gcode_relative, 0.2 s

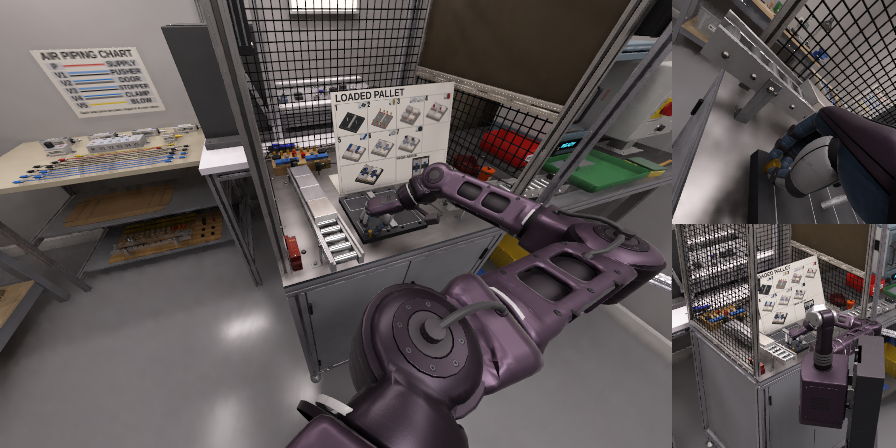R 220 -483 34, 20 7 -98, 89 40 21, 4, tips 13 29 104, 20 48 105, 6 44 105, -9 36 47, -19 35 43. Base. Head -60 43. Camera 90 -75 449, 36 -63 -68, -87 -50 0

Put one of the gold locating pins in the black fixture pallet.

G91 G1 X0.0 Y0.0 Z0.0 A0.0 B0.0 C0.0 S0.0
M100 (thumb) 0.6 -4.3 1.3
M100 (index) 0.3 1.7 0.4
